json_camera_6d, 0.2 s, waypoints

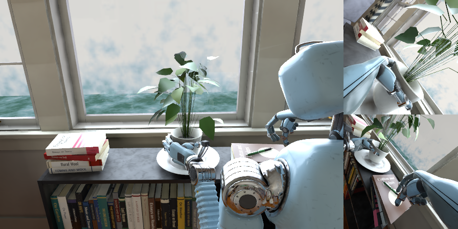R 398 89 916, 5 95 32, -49 -25 83, 26, tips 16 68 127, 25 110 128, 7 110 127, -9 63 72, -21 60 63. L 57 106 1042, 51 -26 82, 86 17 -49, 108, tips 15 -25 126, 24 -156 126, 6 -154 127, -12 -152 123, -28 -152 106. Camera 586, -3 -93 -36
{"right": {"position": [0.398, 0.089, 0.916], "rotation": [-0.870, 0.200, -0.450, -0.490, -0.253, 0.834], "gripper": 0.026, "thumb": [0.016, 0.068, 0.127], "index": [0.025, 0.110, 0.128], "middle": [0.007, 0.110, 0.127], "ring": [-0.009, 0.063, 0.072], "little": [-0.021, 0.060, 0.063]}, "left": {"position": [0.057, 0.106, 1.042], "rotation": [0.010, -0.952, -0.307, 0.858, 0.166, -0.486], "gripper": 0.108, "thumb": [0.015, -0.025, 0.126], "index": [0.024, -0.156, 0.126], "middle": [0.006, -0.154, 0.127], "ring": [-0.012, -0.152, 0.123], "little": [-0.028, -0.152, 0.106]}}

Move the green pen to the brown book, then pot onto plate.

{"right": {"position": [0.398, 0.089, 0.915], "rotation": [-0.870, 0.200, -0.450, -0.490, -0.254, 0.834], "gripper": 0.026, "thumb": [0.016, 0.068, 0.127], "index": [0.025, 0.110, 0.128], "middle": [0.006, 0.111, 0.127], "ring": [-0.010, 0.064, 0.071], "little": [-0.020, 0.061, 0.062]}, "left": {"position": [0.064, 0.118, 1.047], "rotation": [0.011, -0.952, -0.307, 0.849, 0.171, -0.500], "gripper": 0.098, "thumb": [0.018, -0.046, 0.129], "index": [0.024, -0.137, 0.131], "middle": [0.006, -0.141, 0.129], "ring": [-0.012, -0.147, 0.125], "little": [-0.028, -0.153, 0.106]}}
